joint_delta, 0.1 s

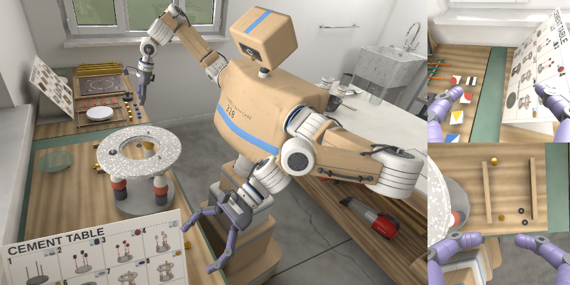R joints 149 41 -127 114 -75 26 -100, 391 -327 1105, 22 -6 -97, -26 -97 0, 38, tips 0 -28 130, 0 27 130. L joints 135 66 -124 122 -53 -25 -132, 516 383 1102, 81 0 -58, 0 -100 0, 98, tips 0 58 146, 0 -57 146. Torso joints 500. Base. Camera 706 654 1634, -48 -65 -59, -83 55 8

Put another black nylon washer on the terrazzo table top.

R501502500501499500500501t500500500i500500500 L501500500503498499502501t500500500i500500500 B516527453
